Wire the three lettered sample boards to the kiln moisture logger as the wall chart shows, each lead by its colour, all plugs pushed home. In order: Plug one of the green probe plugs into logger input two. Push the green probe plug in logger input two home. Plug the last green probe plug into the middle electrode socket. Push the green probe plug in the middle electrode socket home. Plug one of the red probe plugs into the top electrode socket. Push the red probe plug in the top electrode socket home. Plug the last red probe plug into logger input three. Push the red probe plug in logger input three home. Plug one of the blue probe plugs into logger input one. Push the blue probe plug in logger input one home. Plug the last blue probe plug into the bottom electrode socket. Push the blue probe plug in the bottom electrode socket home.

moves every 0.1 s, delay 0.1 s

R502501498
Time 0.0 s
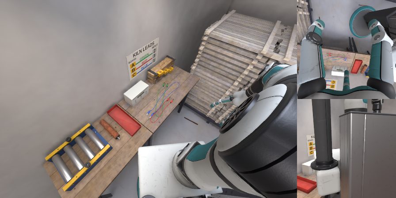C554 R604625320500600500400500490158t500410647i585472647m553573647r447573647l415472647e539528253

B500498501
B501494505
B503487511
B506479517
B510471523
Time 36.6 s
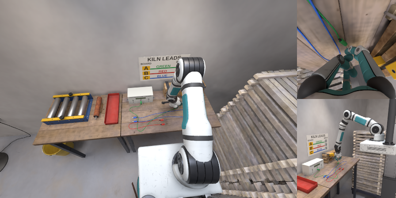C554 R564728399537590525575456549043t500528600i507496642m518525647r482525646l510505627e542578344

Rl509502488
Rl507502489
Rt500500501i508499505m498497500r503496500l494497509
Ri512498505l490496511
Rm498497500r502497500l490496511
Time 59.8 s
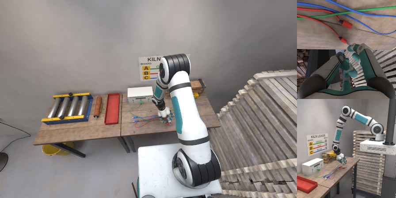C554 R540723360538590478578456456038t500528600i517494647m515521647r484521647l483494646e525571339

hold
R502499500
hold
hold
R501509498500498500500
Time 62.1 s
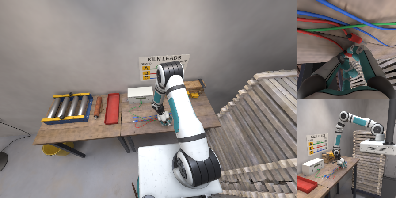C554 R540738360539590481581456462038t500528600i513498645m515521647r484521647l488499645e523583344

Ri493499497
hold
hold
hold
hold
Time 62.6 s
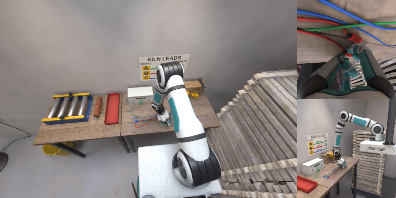C554 R540738360540590481581456462038t500528600i514497645m515521647r484521647l488498645e523583344

R501496499
R501491499
R502485500
R503481501
R504481503
R504484504
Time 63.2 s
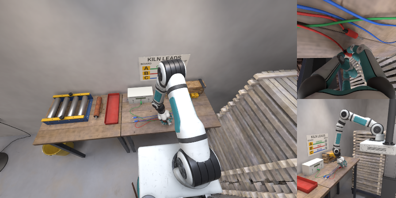C554 R541732360539590482581456462038t500528600i514496645m515521647r484521647l488497645e524578342

R503490502
hold
hold
hold
Ri493502500m503504500r498504500l508502498
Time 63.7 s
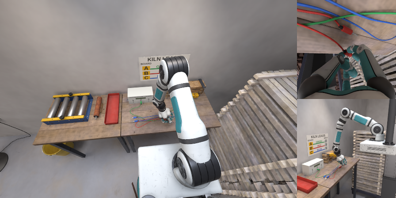C554 R541728361539590481581456462038t500528600i514496645m515521647r484521647l488497645e525575341

Ri487504492l513504492
Ri486504491r498503500
Rl513501491
Ri487501492l512498493
hold
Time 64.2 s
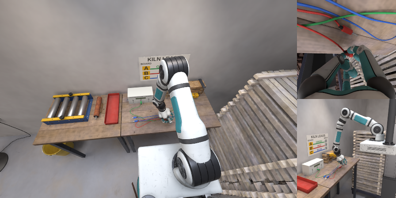C554 R541728361539590481581456462043t500528600i514498645m518525647r482525647l489500644e525575341

Ri486502492
hold
hold
R505499506501493499500
R508498512502485498500
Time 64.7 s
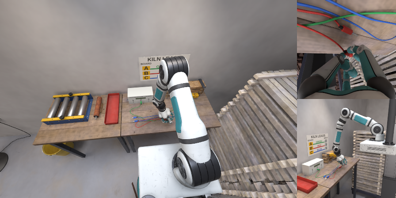C554 R541728361539590481581456462044t500528600i514497646m518525647r482525647l489499644e525575341

R509496513503482498500
R509495511503482498500
R508494511503482498500
R507493510502482498500
R507492510502481498500
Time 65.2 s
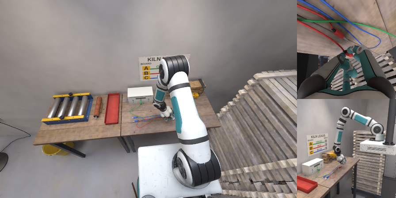C554 R546726368546589499588454487044t500528600i514497646m518525647r482525647l489499644e525573340

R508493509502481499500
R507492509502482499500
R508492508502482500500
R507492508502481501500
R507491509502481501500
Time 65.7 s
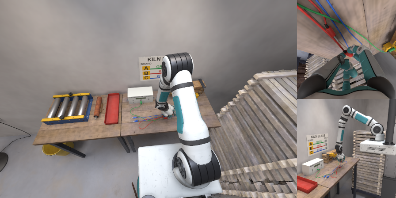C554 R549723375545588518587453516044t500528600i514497646m518525647r482525647l489499644e527569338

R508491509503482501500
R508491509503482502500
R509491510503482503500
R509490510503482504500
R509490510502482505500
